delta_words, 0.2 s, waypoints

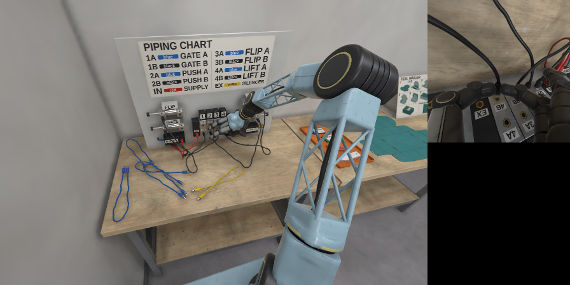R 71 641 836, -45 86 24, -88 -38 -28, 6, tips 0 -17 159, 30 93 177, 0 13 161, -30 94 177. Base. Head -16 40. Camera 749, 0 64 77, 100 0 0

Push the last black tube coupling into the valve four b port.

R left 1 up 2 away 5 tipnear 1 close 6t500509494i500500500m500486491r500500500 B500500500
